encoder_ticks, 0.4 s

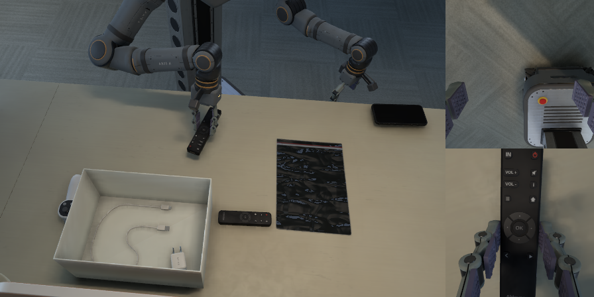R joints -13 51 136 34 -105 94, 371 -337 805, 20 -24 -95, -88 -46 -7, 40. L joints 17 0 83 0 -102 0, 503 218 659, -4 0 -100, 0 -100 0, 106. Torso joints 613. Camera 908 -734 1704, -41 36 -84, 65 76 1
1902,2629,3600,2433,854,3116,40,2246,2052,2990,2052,885,2047,106,613

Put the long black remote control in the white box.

2129,2754,3534,2672,795,3157,1,2246,2052,2990,2052,885,2047,106,613
